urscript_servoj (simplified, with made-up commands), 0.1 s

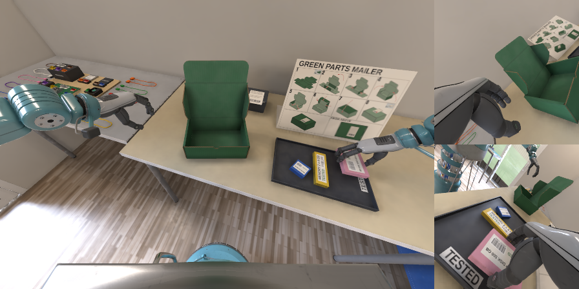R joints 49 68 -40 58 112 -85 -95, 448 -513 846, 0 0 -100, 27 96 0, 73, tips 15 2 125, 21 89 125, 4 90 125. L joints 90 76 -86 122 64 -32 31, 521 240 993, 26 -24 -93, -83 44 -35, 42, tips 15 -19 124, 21 -75 125, 4 -75 125. Torso joints 270. Base. Head 0 52. Camera 158 0 1318, 62 0 -79, 0 -100 0
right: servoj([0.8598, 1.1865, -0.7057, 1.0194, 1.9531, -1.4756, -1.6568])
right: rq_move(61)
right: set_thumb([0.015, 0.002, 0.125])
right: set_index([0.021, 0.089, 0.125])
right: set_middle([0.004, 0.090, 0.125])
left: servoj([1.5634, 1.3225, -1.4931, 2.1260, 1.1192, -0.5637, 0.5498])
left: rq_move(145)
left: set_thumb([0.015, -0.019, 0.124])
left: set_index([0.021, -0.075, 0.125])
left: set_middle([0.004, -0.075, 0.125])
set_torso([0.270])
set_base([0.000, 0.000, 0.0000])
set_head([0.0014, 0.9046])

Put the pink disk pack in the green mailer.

right: servoj([0.8712, 1.1969, -0.6991, 1.0332, 1.9529, -1.4918, -1.6397])
right: rq_move(100)
right: set_thumb([0.016, 0.018, 0.125])
right: set_index([0.021, 0.079, 0.125])
right: set_middle([0.004, 0.085, 0.124])
left: set_thumb([0.015, -0.018, 0.124])
set_base([0.000, 0.000, 0.0001])
